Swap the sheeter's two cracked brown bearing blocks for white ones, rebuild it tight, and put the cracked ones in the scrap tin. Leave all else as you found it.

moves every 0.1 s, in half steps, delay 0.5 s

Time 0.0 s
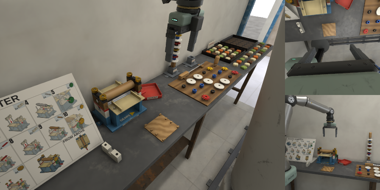C538 R533551375500600500572500569110e536475286

hold
B500495500
B500484500
B500469500
B500456500
B500447500
B500445500
B500448501
B500455501
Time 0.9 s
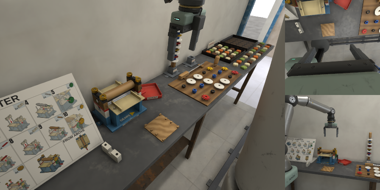C538 R536551378500600500572500569110e538475288

B500466500
B500482500
hold
hold
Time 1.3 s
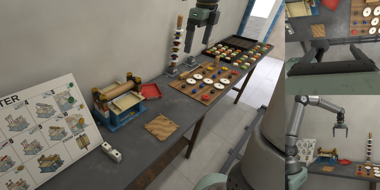C538 R555552396500600500572500569110e558475307

hold
hold
hold
R492500492
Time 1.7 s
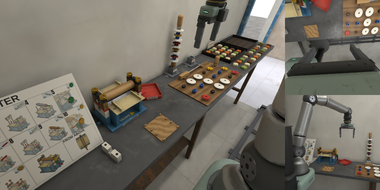C538 R562552403500600500572500569110e565475314

R483498483
R467498472
R456498462
R443494447
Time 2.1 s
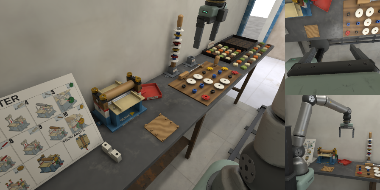C538 R561551402500600500572500569110e565475314

R431494436
R424494430
R424494430
R422494428
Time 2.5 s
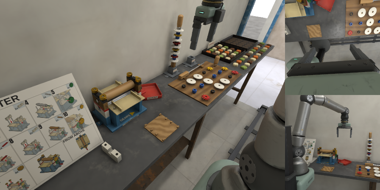C538 R556551398500600500572500569110e564474310

R422494428
R424494430
R429494436
R439496445
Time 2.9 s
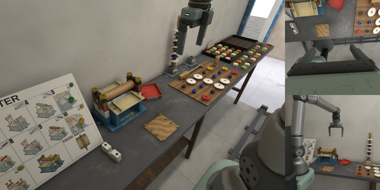C538 R541550383500600500572500569110e562472298

R452496455
R466498470
R477498481
R491500489
